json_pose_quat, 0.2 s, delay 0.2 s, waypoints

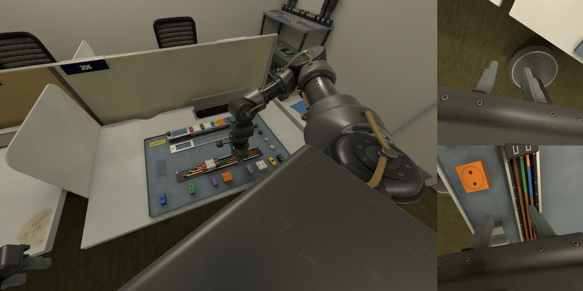R 367 -338 78, 0 0 -100, 96 -27 0, 60. L 360 349 207, 0 0 -100, 0 -100 0, 42. Base. Head -36 53. Camera 110 -45 686, 49 -36 -80, -59 -81 0
{"right": {"position": [0.367, -0.338, 0.078], "rotation": [0.000, -0.796, -0.606, -0.002], "gripper": 0.060}, "left": {"position": [0.360, 0.349, 0.207], "rotation": [0.001, 1.000, 0.001, 0.000], "gripper": 0.042}, "base": [0.000, 0.000, 0.000], "head": [-0.631, 0.922]}

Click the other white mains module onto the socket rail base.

{"right": {"position": [0.334, -0.378, 0.078], "rotation": [0.001, -0.799, -0.602, 0.001]}, "left": {"position": [0.360, 0.350, 0.207], "rotation": [0.000, 1.000, 0.000, -0.001]}, "base": [0.000, 0.000, -0.001]}
